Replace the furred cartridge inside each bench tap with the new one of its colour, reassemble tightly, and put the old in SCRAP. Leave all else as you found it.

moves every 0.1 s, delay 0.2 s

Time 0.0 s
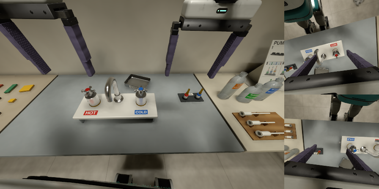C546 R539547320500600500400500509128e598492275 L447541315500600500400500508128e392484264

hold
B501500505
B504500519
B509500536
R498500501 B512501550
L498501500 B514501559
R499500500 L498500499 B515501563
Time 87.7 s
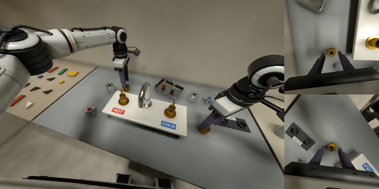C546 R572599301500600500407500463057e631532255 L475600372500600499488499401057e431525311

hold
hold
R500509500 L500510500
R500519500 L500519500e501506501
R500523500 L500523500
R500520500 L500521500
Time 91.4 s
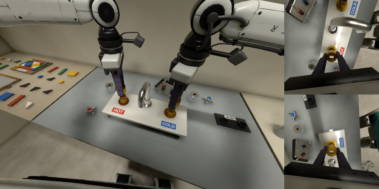C546 R532576314500600500441500419040e602517287 L478577331500600500505500400040e410504299

R500505500 L500506500e500502501
R500501500
hold
hold
R500505500 L500505499
R500509500 L500509499
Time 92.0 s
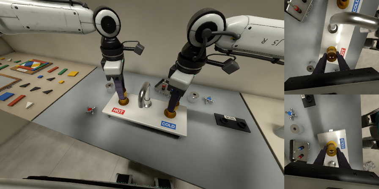C546 R532581314500600500441500419040e602520287 L478581331500600500505500400040e410506300

R501510500 L500510500
R501508500 L500508500
R500506500 L500506500
R499505500 L500505500
R500504500 L500505500
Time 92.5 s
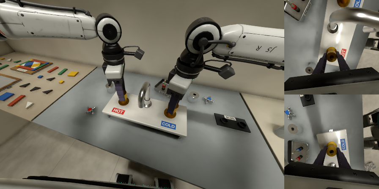C546 R533585314500600500441500419040e603522288 L478585331500600500505500400040e410508300

R500504500 L500504500
L500502500
hold
hold
R500501500500524500500e500496499 L500502500500525500500
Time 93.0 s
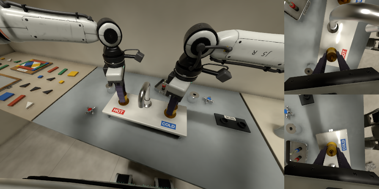C546 R532587314500600500441500419040e603523288 L478587331500600500505500400040e410508301

R500501500500549500500 L500502500500549500500
R500501500500556500500e500492498 L500502500500557500500e498508502
R500501500500556500500 L500502500500558500500
R500501500500557500500 L500502500500558500500
R501501500500557500500e500492498 L500502500500558500500e498508502
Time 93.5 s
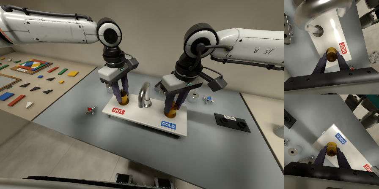C546 R532587314500600500403500476040e603520287 L478587331500600500440500420040e409511302

R501501500500557500500 L500502500500558500500
R501501500500557500500 L500502500500558500500
R501501500500557500500e499491498 L500502500500558500500e499507501
R501501500500557500500 L500501500500558500500
R501501500500557500500 L501501500500558500500
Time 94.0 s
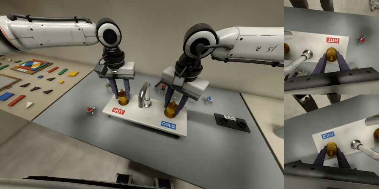C546 R532587314500600500434500575040e602517286 L478587331500600500402500517040e408516303

R501501500500557500500e499491497 L501501500500558500500e500507502
R501501500500557500500 L501501500500558500500
R501501500500557500500 L501501500500558500500
R501501500500557500500e498489497 L501501500500558500500e501505502
R501501500500557500500 L501501500500558500500
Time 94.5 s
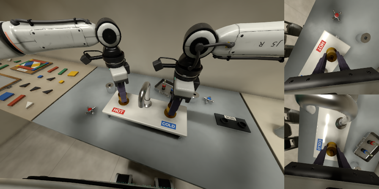C546 R532587314500600500537500593040e601511285 L478587331500600500471500596040e408519304

R500501500500557500500 L501501500500558501500
R500501500500557500500e497489496 L501501500500558501500e501505501
R500501500500557500500 L501501500500558500500
R500501500500557500500 L501501499500558500500
R500501500500556500500e495487496 L501501499500557500500e500504501
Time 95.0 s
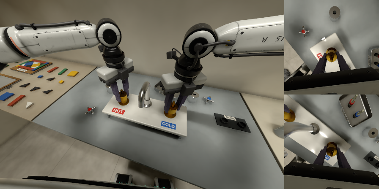C546 R532587314500600500600500510040e600506284 L477587331500600500573500569040e408522304

R500501500500556500500 L501501499499557500500
R500501500500557500500 L500501499499558500500e500504501
R500500500500557500500 L500501499500558500500
R500500500500557500500 L500501499500558500500
R500500500500553500500e491485494 L500501499500553501500e501503501
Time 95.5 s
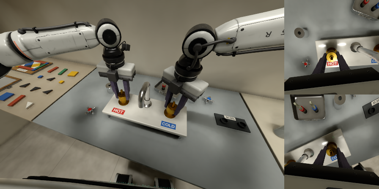C546 R532587314500600500554500416040e597499281 L478587331500600501594500466040e407526305

R500500500500532500500 L500501499500533501500
R500500500500511500500
hold
hold
R499501500500499500517 L500501500500499501517
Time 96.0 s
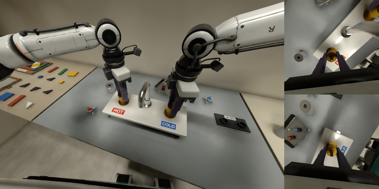C546 R532587314500600500495500400040e594493279 L478587331500600500557500417040e407527305

R499501500500494500500 L500501500500494501500
R499501500500473500500 L500501500500473500500
R500500500500452500500 L500501499500452500500e499497499
R501500500500444500500 L499501500500443501500
R501500500500443500500 L499499500500442501500e500494499
R500500500500442500500 L500500500500442500500
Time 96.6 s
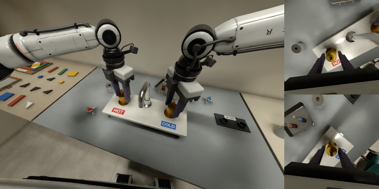C546 R532587314500600500535500406057e596497280 L478587331501600500584500445057e407527305

R500500501500442500500e505511504 L500500500500442500500e500494499
R500500500500442500500 L500500500500442500500
R500500500500442500500 L500499500500442500500
R500500500500442501500 L500500500500442500500e501493499
R500500500500442501500 L500500501500442500500
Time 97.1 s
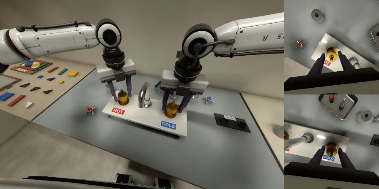C546 R532587314500600500599500489057e599504283 L478587331500600500586500551057e407524304

R500500499500442500500e504509502 L501500500500442500500
R500500500500442500500 L500500500500442500500
R500500500500442500500 L500500500500442500500e500492498
R500500501500443500500 L500500500500442500500
R500500500500443500500e501507502 L500500500500442500500
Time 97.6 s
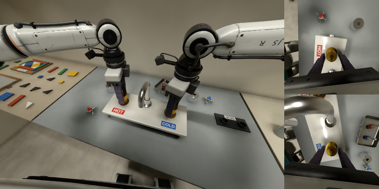C546 R532587314500600500553500585057e601510285 L478587331500600500491500600057e408521304

R500500500500442500500 L500500500500442500500
R500500500500442500500 L500500500500443500500e501492498
R500500500500442500500 L500500500500443500500
R500500500500442500500e501507502 L500499500500442500500
R500501500500442500500 L500500500500442500500
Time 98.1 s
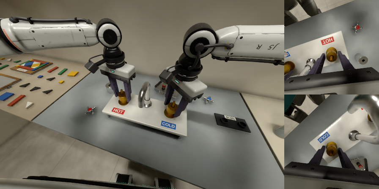C546 R532587314500600500447500585057e602515286 L478587331500600500407500536057e408517303

R500500500500442500500 L500500500500442500500e502491498
R500500500500446500469 L500500499500446500470
R500500500500466500500 L500499500500466499500
R500501500500491500500 L500500500500491499500
R499500500500522500500e499494499 L500501500500522500500
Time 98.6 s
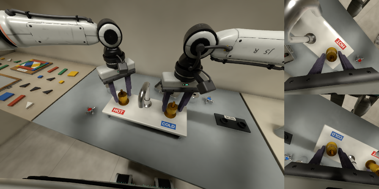C546 R532587314500600500400500492057e603520287 L478587331499600500425500434057e409513302

R500500500500547500500 L500501500500547500500
R500500500500556500500 L500501500500557500500e499507502
R500500500500558500500 L500501500500558500500
R500500500500558500500e499492498 L500501500500558500500
R500500500500558500500 L500501500500558500500
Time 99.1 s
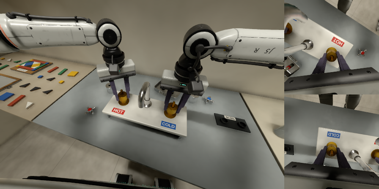C546 R532587314500600500408500539040e602518287 L478587331500600500403500476041e408515303

R500500500500558500500e498490498 L500501500500558500500e500505501
R500500500500558500500 L500501500500558500500
R500500500500558500500 L500501500500558500500
R500500500500558500500e498489497 L500501500500558500500e500506501
R500500500500558500500 L500501500500558500500
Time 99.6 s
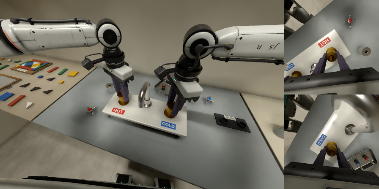C546 R532587314500600500495500600040e602514286 L478587331500600500436500577041e408519303

R500500500500558500500 L500501500500558500500
R500500500500558500500e497489497 L500501500500558500500e500505501
R500500500500558500500 L500501500500558500500
R500500500500558500500 L500501500500558500500
R500500500500558500500e496487496 L500501500500558500500e500504501
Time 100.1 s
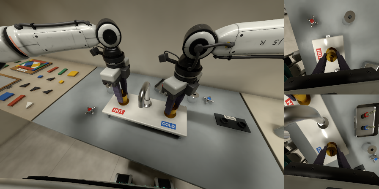C546 R532587314500600500587500549040e600508284 L478587331500600500541500591041e407522304

R500500500500558500500 L500501500500558500500
R500500500500558500500 L500501500500558500500
R500500500500558500500e494486495 L500501500500558500500e501504501
R500500500500558500500 L500501500500558500500
R500500500500558500500 L500501500500558500500
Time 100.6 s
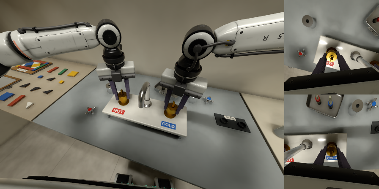C546 R532587314500600500582500443040e598502282 L478587331500600500600500504041e407525305

R500500500500554500500 L500501500500554500500e501504501
R500500500500533500500 L500501500500534500500
R500500500500511500500
R500500500500502500500 L500500500500502500500
hold
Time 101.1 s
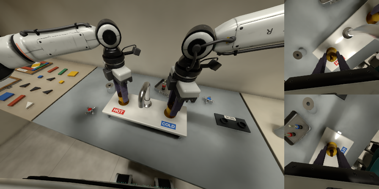C546 R532587314500600500501500400040e594495280 L478587331500600500561500420041e407527305

hold
R500500500500499500517 L500500500500498500517
R500500500500494500500 L500500500500494500500
R500500500500474500500 L500500500500474500500
R500500500500453500500 L500500500500452500500e502495500
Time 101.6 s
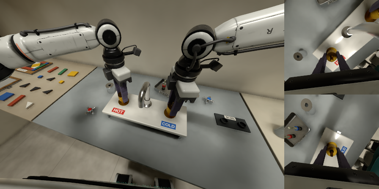C546 R532587314500600500501500400040e595495280 L478587331500600500561500421041e407527305

R500500500500444500500 L500500500500444500500
R500500500500442500500e506512504 L500500500500442500500
R500500500500442500500 L500500500500442500500
R500500500500442500500 L500500500500442500500e501493499
R500500500500442500500 L501500500500442500500
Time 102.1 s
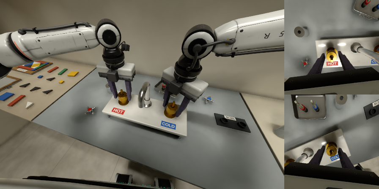C546 R532587314500600500574500432057e597501282 L477587331500600500600500490058e407526305

R500500500500442500500e504510503 L500500500500442500500
R500500500500442500500 L500500500500442500500
R500500500500442501500 L500500500500442500500e501493499
R500501500500442500500 L500500500500442500500
R500500500500442500500 L500500500500442500500
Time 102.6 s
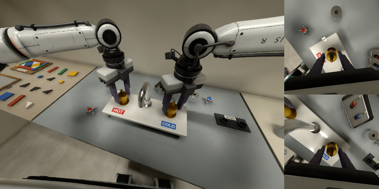C546 R532587314500600500593500537057e600507284 L478587331500600500552500585058e407523304

R500500500500442500500e502508502 L500500500500442500500e501493499
R500500500500442500500 L500500500500442500500
R500500500500442500500 L500500500500442500500
R500500500500443500500e501508502 L500500500500443500500e501493499
R500500500500443500500 L500500500500443500500
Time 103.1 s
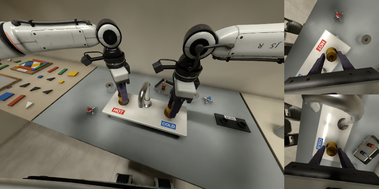C546 R532587314500600500507500600057e602513286 L478587331500600500446500584058e408519304

R500500500500442500500 L500500500500442500500e501492498
R500500501500442500500 L500500500500442500500
R500500500500442500500e500506502 L500500500500442499500
R500500500500442500500 L500500500500442499500
R500501500500446500469 L500500499500446500469e503491498
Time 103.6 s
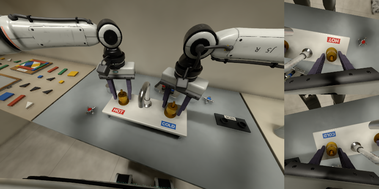C546 R532587314500600500409500541057e603519287 L478587331500600500402500478058e408515303

R500501500500466500500 L501500500500466500500
R500500500500491499500 L500500500500491500500
R500499500500522499500 L499500500500522500500
R500500500500546500500e500492498 L499500500500547500500
R500500500500556500500 L500500500500556500500
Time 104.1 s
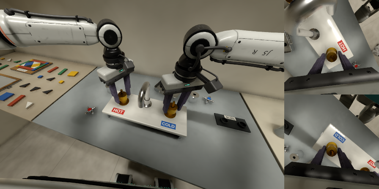C546 R532587314500600500401500485040e603521287 L478587331500600500430500429051e409513302

R500500500500558500500 L500500500500557500500e498506501
R500500500500559500500 L500500500500558500500
R500500500500558500500e498491498 L500500500500558500500
R500500500500558500500 L500500500500558500500
R500500500500558500500 L500500500500558500500e499505501
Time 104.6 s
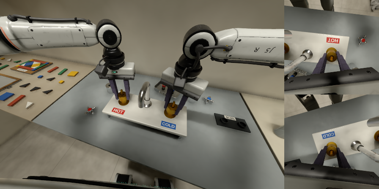C546 R532587314500600500431500573040e602517287 L478587331500600500401500517041e408517303

R500500500500558500500 L500500500500558500500
R500500500500558500500e497488497 L500500500500558500500
R500500500500558500500 L500500500500558501500
R500500500500558500500 L501500500500558501500e502504502
R500500500500558500500 L501500500500558500500
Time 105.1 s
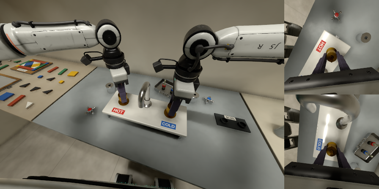C546 R532587314500600500535500594040e602512285 L477587331500600500472500596041e407521304

R500500500500558500500 L501500500500558500500
R500500500500558500500e495488497 L500500500500558500500e500504501
R500500500500558500500 L500500500500559500500
R500500500500558500500 L500500500500558500500
R500500500500558500500e494487496 L500500500500558500500e501503501
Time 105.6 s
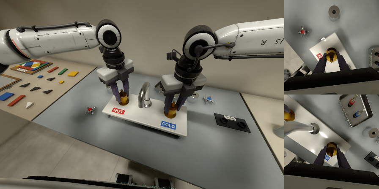C546 R532588314500600500600500499040e599505283 L478588331500600500581500559041e407524305

R500500500500558500500 L500500499500558500500
R500500500500558500500 L500500499500558500500
R500500500500558500500e493485495 L500500499500558500500e501503501
R500500500500554500500 L500500500500554500500
R500500500500534500500 L500500500500534500500
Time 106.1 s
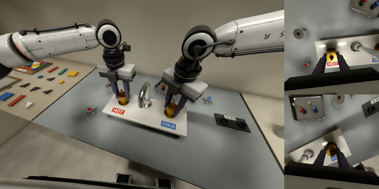C546 R532588314500600500552500415040e597499281 L478588331500600500593500463041e407527305

hold
hold
hold
R500500500500499500517 L500500500500499500517
R500500500500494500500 L500500500500494500500
R500500500500474500500 L500500500500474500500
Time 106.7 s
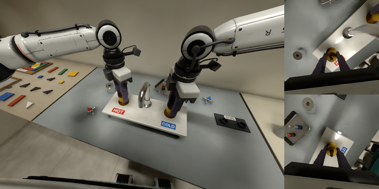C546 R532588314500600500503500400040e595495280 L478588331500600500562500422041e407528305

R500500500500453500500 L500500500500453500500e500494499
R500500500500444500500 L500500500500444500500
R500500500500442500500 L500500500500442500500
R500500500500442500500e505511503 L500500500500442500500e500495499
R500500500500442500500 L500500500500442500500
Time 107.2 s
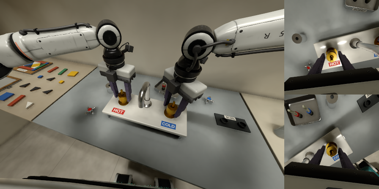C546 R532588314500600500568500427057e598502282 L478588331500600500598500482058e407526305

R500500500500442500500 L500500499500442500500
R500500500500442500500 L500500500500442500500e501492499
R500500500500442500500 L500500500500442500500
R500500500500442500500e503509503 L500500500500442500500
R500500500500442500500 L499501500500442500500
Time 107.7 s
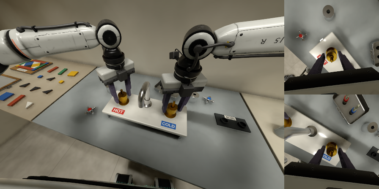C546 R532587314500600500598500519057e600507284 L478588331500600500567500574058e407523304

R500500500500442500500 L500500500500442500500
R500500500500442500500 L500500500500442500500e502493499
R500500500500442500500e501508502 L500499500500442500500
R500500500500443500500 L500499500500442500500
R500500500500443500500 L500500500500442500500
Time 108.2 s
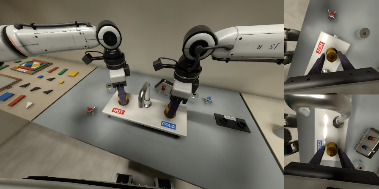C546 R532588314500600500526500597057e602513286 L478588331500600500463500593058e408520304

R500501500499442500500e501507502 L501500500500442500500e501493498
R500500500500442500500 L501500500500443499500
R500500500500442500500 L500500500500443499500e500493498
R500500500500442500500 L499500500500442500500
R500500500500442500500 L500500500500442500500e502491498
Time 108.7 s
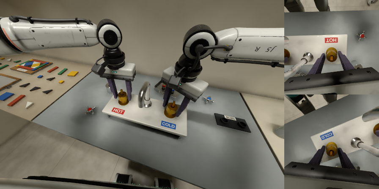C546 R532587314500600500425500566057e602517286 L478587331500600500400500508058e408516303

R500500500500446500470 L500500500500446500469
R500500500500466500500 L500500500500466500500
R500500500500491500500 L500500500500491500500
R500500500500520500500e499494499 L500500500500520500500
R500500500500543499500 L500500500500542500500
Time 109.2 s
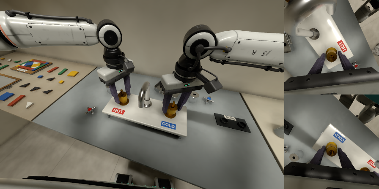C546 R532587314500600500403499476044e603522288 L478588331500600500436500423058e409513302

R500500500500552499500 L500500500500551500500e498506501
R500500500500553500500 L500500500500553500500
R500500500500553500500 L500500500500553500500
R500500500500553500500e498490498 L500500500500553500500e499505501
R500500500500553499500 L500500500499553500500
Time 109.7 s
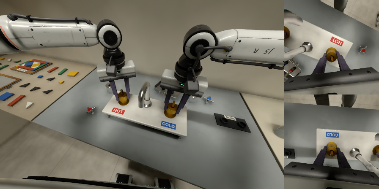C546 R532587314500600500412500547040e603519287 L478588331500600500401500484040e408516303

R500500500500553499500 L500500500499552500500
R500500500500554500500 L500500500499552500500e499505501
R500500500500554500500 L500500500499553500500
R500500500500553500500e497490498 L500500500499553500500
R500500500500553500500 L500500500500553501500
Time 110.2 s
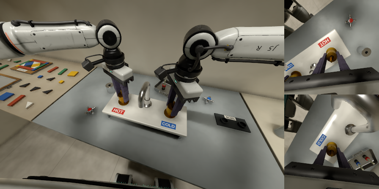C546 R532588314500600500494500600040e602514286 L478588331500600500434500575040e407519303

R500500500499553500500 L500500500500553501500e501503501
R500500500499553500500 L500500500500553501500
R500500500500554500500e497489497 L500500500500553501500
R500500500500554500500 L500500500500552501500
R500500500500553500500 L500500500500552501500
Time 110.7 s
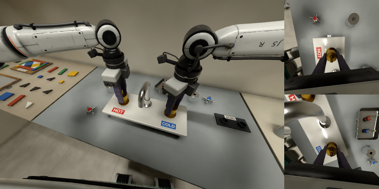C546 R532587314500600500582500557040e601509285 L478588331501600500530500595040e407522304

R500500500500553500500e496489497 L500500500500553501500e501502501
R500500500500553500500 L500500500500553501500
R500500500500553500500 L500500500500554501500
R500500500500554500500e495487495 L500500500500556501500e501503501
R500500500500551500500 L500500500500552500500
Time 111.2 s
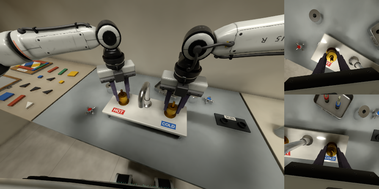C546 R532588314500600500587500451040e598503283 L478588331500600500598500518041e407526305

R500500500500533500500 L500500500500532500500
R500500500500512500500 L500500499500513500500
R500500500500503500500
hold
R500500500500502500517 L500500500500501500517
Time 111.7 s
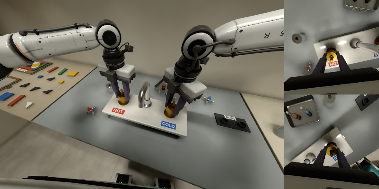C546 R532588314500600500546500411040e597499281 L478588331500600500592500460041e407527305

hold
hold
hold
hold
hold
hold
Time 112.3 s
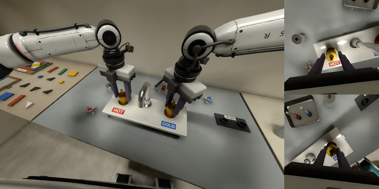C546 R532588314500600500546500411040e597499281 L478588331500600500591500459057e407527305

hold
R500499500500502500500 L500499500
R500493500500505500500 L500494500500496500500
R500485500500508500500 L500487500500492500500
R500473500500510500500 L500476500500491500500
